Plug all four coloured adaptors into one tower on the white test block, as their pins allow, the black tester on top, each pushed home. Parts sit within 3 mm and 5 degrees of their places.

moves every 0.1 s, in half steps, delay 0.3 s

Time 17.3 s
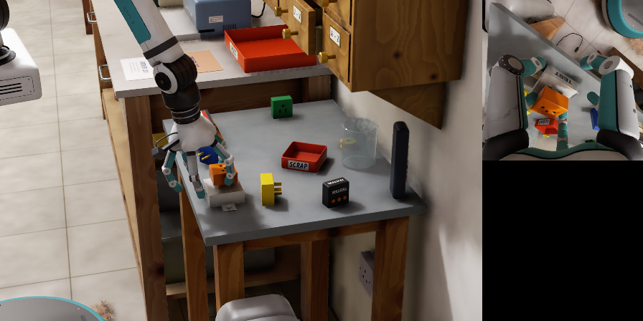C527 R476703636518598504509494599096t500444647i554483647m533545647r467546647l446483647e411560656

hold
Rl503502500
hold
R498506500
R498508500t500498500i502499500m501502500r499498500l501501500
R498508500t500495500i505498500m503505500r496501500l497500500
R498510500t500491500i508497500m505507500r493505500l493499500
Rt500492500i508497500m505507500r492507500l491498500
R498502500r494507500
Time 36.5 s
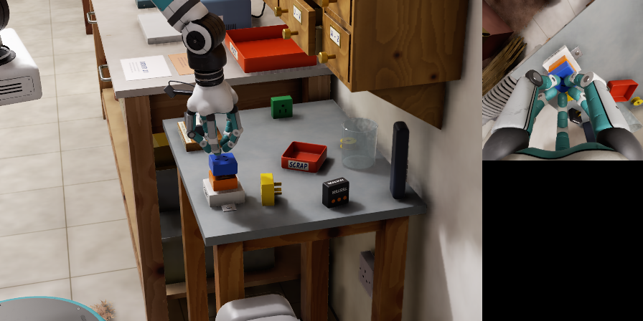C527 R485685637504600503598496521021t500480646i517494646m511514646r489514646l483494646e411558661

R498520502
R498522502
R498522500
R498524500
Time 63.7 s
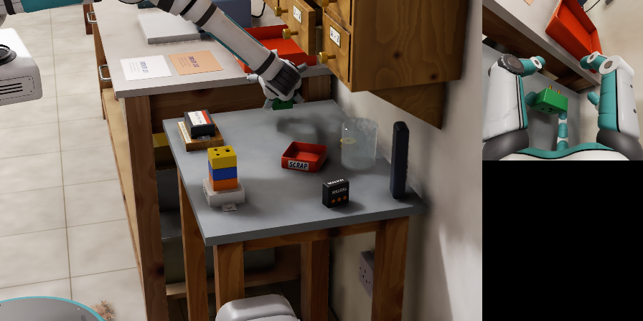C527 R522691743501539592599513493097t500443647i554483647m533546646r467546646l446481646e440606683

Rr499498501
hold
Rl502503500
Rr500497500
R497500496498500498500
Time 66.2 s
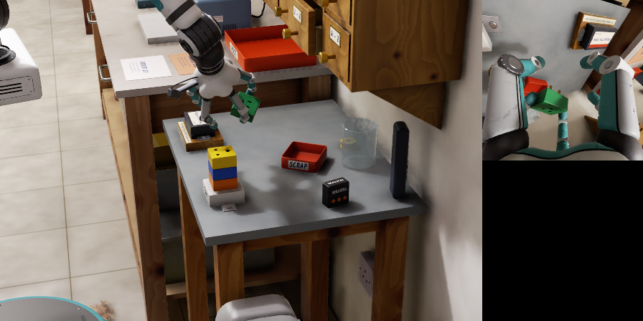C527 R487675668519585549544448574097t500443647i554483647m533546646r467546646l446482646e405553662

R470514411468468480500r499496500
R475522416470470482500
R479528429474472484500
R483526445479478489500r499496499
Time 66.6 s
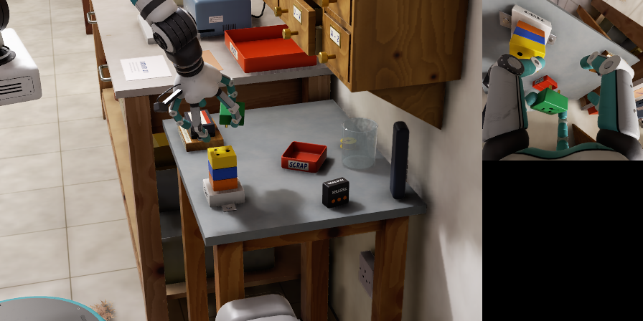C527 R479675647524591533514463592098t500443647i554483647m533546646r466547647l446482647e398549659

R490518466485486492500
R494510483
R497504496496498499500
R498500500498500500500
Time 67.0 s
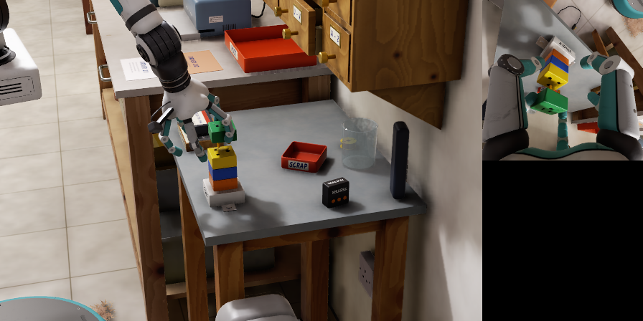C527 R476680635528593523495478597098t500443647i554483647m533546646r466546647l446482647e397550655

hold
hold
R498502500r499495499
hold
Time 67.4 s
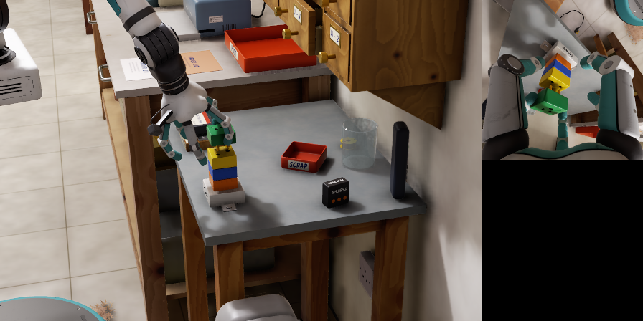C527 R476681634528593521494479598098t500443647i554483647m533546646r466546647l446482647e397550655

hold
R498502502502500500500r499496500
R498504502
R498508502502500498500
R498510502l502503500
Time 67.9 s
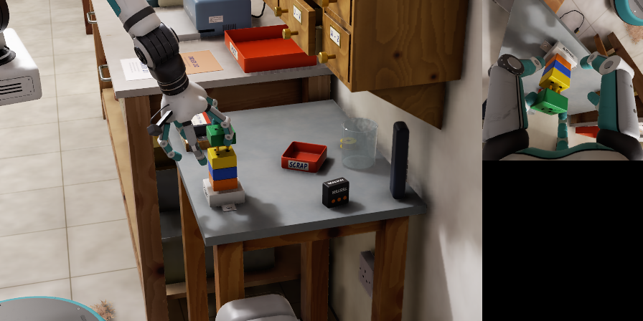C527 R476681634528593522494479598097t500443647i554483647m533546646r467546646l445482647e397550655

R498510500502502500500
R498512500
R498512500l503504500
R498510502
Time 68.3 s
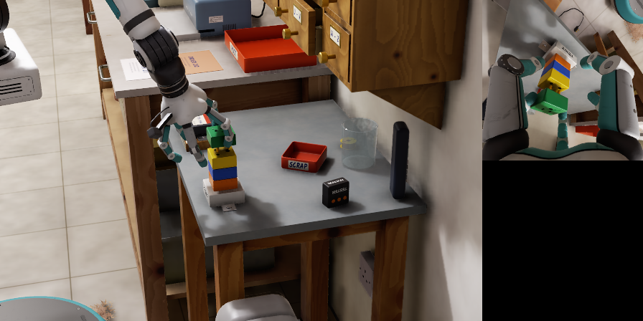C527 R476682634529593523494478597098t500443647i554483647m533546646r466546646l445482647e398551654

R498508502r499496501
hold
hold
R498502500
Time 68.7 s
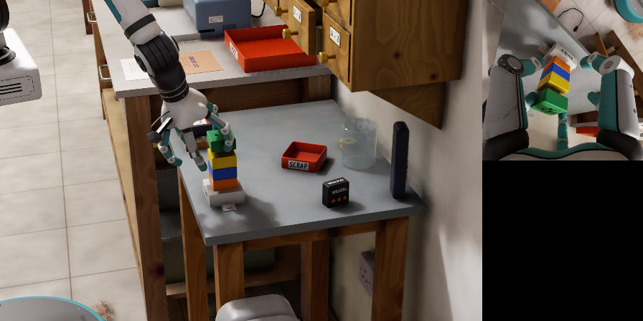C527 R476685634529593523495477597097t500443647i554483647m533546646r466546646l446482647e399552653

hold
hold
Rr500495499
hold
hold
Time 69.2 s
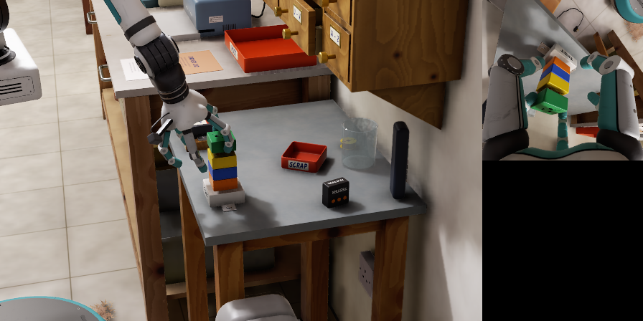C527 R476685634529593523495477597098t500443647i554483647m533546646r466546647l445483647e400552653

R498504500
R498506500t500498500i502499500m501502500r498497500l502503500
R498506502t500495500i505498500m503505500r496500500l498501500
R498506502t500492500i508497500m505507500r493504500l493500500
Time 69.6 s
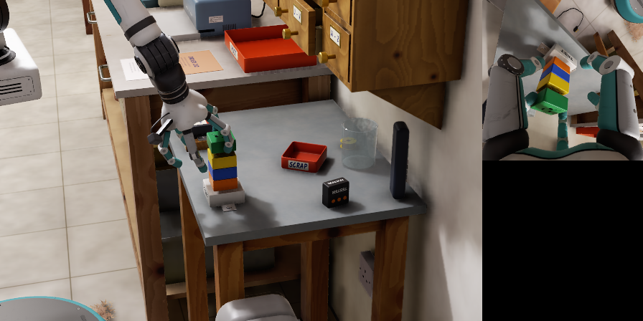C527 R476685634528593523495477597097t500443647i554483647m533546646r467546647l446482647e400552653

Rr493505500l492500500
Rr494505500l493499499
R498492500r499504500
R498480500t500502500i498501500m499498500r503500500l502499500
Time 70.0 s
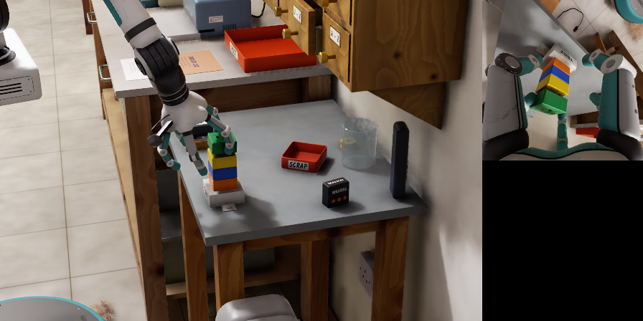C527 R476686634529593523495477597110t500436647i560480647m537552647r461549647l441482647e400552653

R498466500t500506500i495502500m497495500r506496500l507500500
R500456500t500509500i492503500m494492500r507493500l510502500
R504462501498502502500t500510500i490503500m493491500r507491500l511503500
R508474501497504504500t500508500i489504500m493491500r507491500l511503500
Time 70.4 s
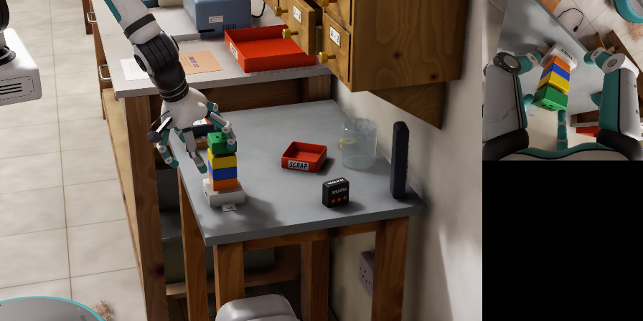C527 R476682634529593523495477597110t500437647i560480647m537551646r462551647l439481646e398550654

R510482501497506506500t500508500i489504500m493491500r507490500l512503500
R510484501497508508500t500509500i489504500m493490500r507490500l511504500
R510486501495508507500t500510500i488503500m493490500r507490500l511504500
R510488501495506507500t500511500i488503500m493490500r507490500l511504500
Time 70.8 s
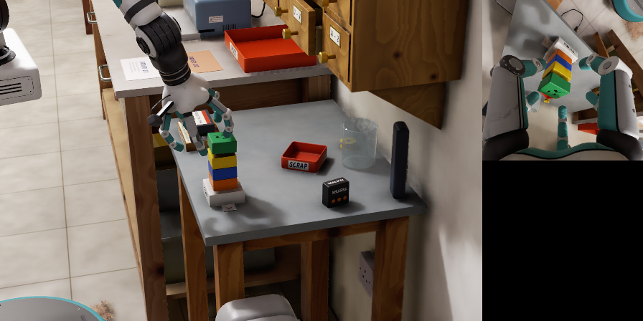C527 R478675634527594521498479598085t500448647i548485647m529541647r470541647l452484646e395548657

R510492503497506508500t500511500i488504500m493491500r507490500l511503500
R510494503497508508500t500512500i489504500m493491500r507490500l511503500
R510494503495508509500t500511500i489504500m493490500r507490500l511504500
R508494503495508509500t500511500i489504500m493490500r507490500l511504500
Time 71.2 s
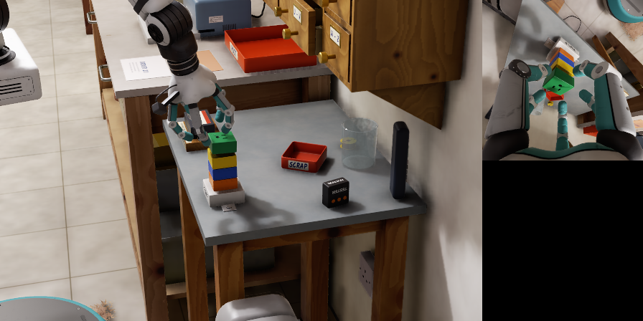C527 R480672634522596517505482598058t500461647i535488647m521529647r478529647l465489647e396548659

R507494505495508509500t500511500i494502500m497495500r504495500l507502500
R507496505493508509500t500506500i494502500m497496500r504496500l505502500
R509498505493508509500t500501499i497501499m499498499r502498499l502500499
R509500507495508509500t500505497i491503496m494492496r506492496l508503496
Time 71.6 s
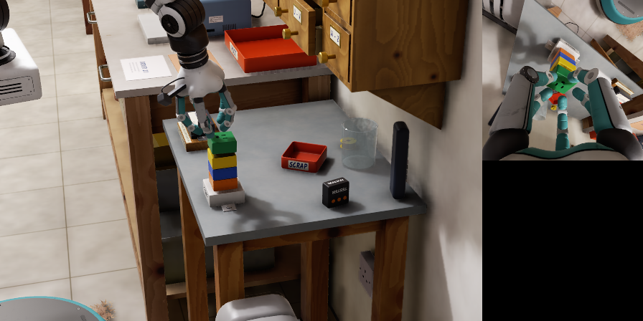C527 R482671635516598512512486598032t500475647i523493647m514519647r486519647l477493647e398549660

R509504507495510509500t500502500i498500500m499499500r501499500l502500500
R507506507493510509500t500502499i496501498m498497498r502497498l503501498
R507510507493510509500t500506497i491503495m495493496r506492495l509503496
R507514509495510509500t500500501i502500501m501501501r499502501l499500501
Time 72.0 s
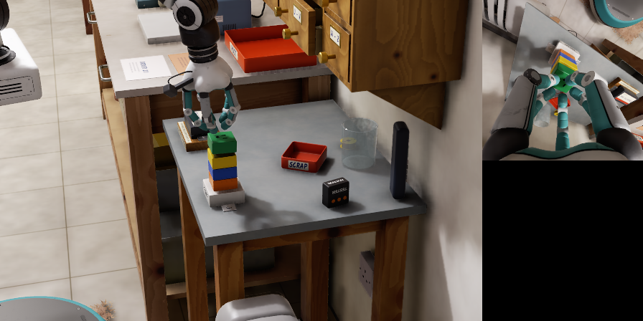C527 R484671636509599506520492598020t500480645i517495645m510514645r490514645l482494645e401550662

R505516509495508507500
R503516506495506505500
R501516504497504504500
R498518502
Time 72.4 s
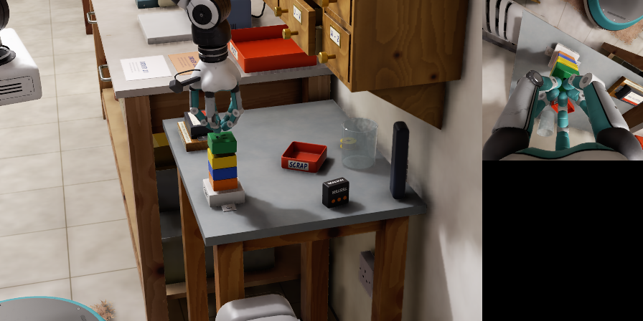C527 R486673637502600501527498596019t500481646i516495645m510514645r490514645l484495645e406553663

R498522502
R498522502
R498524500
R498526500i500499500
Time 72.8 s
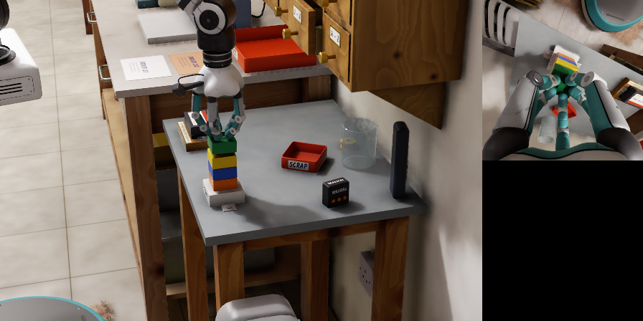C527 R486677638500600500529500596023t500480647i519494647m512516646r489516647l481494646e408555663

R498532502t500499500r499500500
R498540502
R498542500m501501501
R498544500t500499501i500499501r499500501
